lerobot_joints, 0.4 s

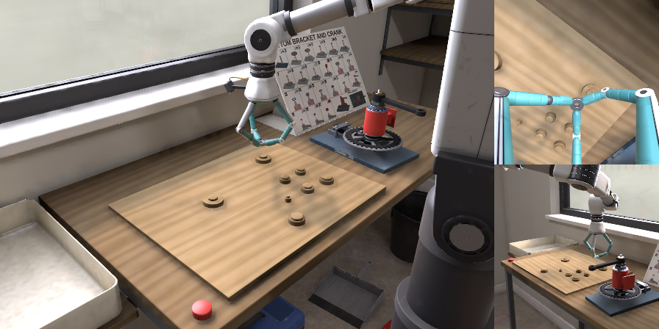R joints 62 64 -84 83 -100 69 -60, 497 -395 53, 0 0 -100, -17 -99 0, 18, tips 0 -15 167, 13 8 167, -14 8 167. Torso joints 499. Base. Camera 13 477 532, 46 -76 -46, -86 -52 0
{"j1.pos": 61.9, "j2.pos": 64.2, "j3.pos": -84.1, "j4.pos": 82.8, "j5.pos": -100.2, "j6.pos": 69.0, "j7.pos": -60.5, "grip.pos": 10, "thumb_x.pos": 0.0, "thumb_y.pos": -14.6, "thumb_z.pos": 166.6, "index_x.pos": 13.4, "index_y.pos": 8.0, "index_z.pos": 167.2, "middle_x.pos": -14.1, "middle_y.pos": 8.1, "middle_z.pos": 167.0, "t1.pos": 499.4, "forward.pos": 0.0, "left.pos": 0.0, "turn_left.pos": 0.0}

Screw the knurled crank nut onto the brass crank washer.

{"j1.pos": 63.2, "j2.pos": 78.9, "j3.pos": -82.1, "j4.pos": 91.8, "j5.pos": -96.1, "j6.pos": 71.5, "j7.pos": -80.4, "grip.pos": 2, "thumb_x.pos": 0.0, "thumb_y.pos": -9.6, "thumb_z.pos": 164.6, "index_x.pos": 5.4, "index_y.pos": 3.0, "index_z.pos": 162.2, "middle_x.pos": -7.0, "middle_y.pos": 3.7, "middle_z.pos": 163.2, "t1.pos": 499.4, "forward.pos": 0.1, "left.pos": 0.0, "turn_left.pos": 0.0}
